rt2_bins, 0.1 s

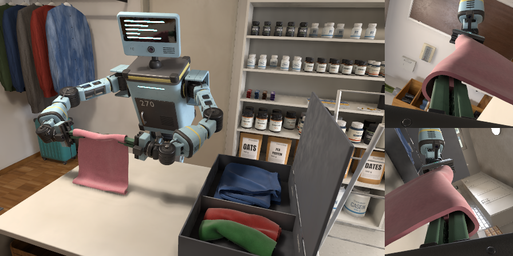R 611 -109 1032, -1 99 13, 15 -12 98, 3. L 614 95 1042, 4 -99 14, -16 -15 -98, 3. Base. Camera 1450 672 1467, -89 -28 -35, -32 95 4

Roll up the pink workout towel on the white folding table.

0 119 128 126 127 135 129 255 119 128 126 130 135 126 254 128 128 128
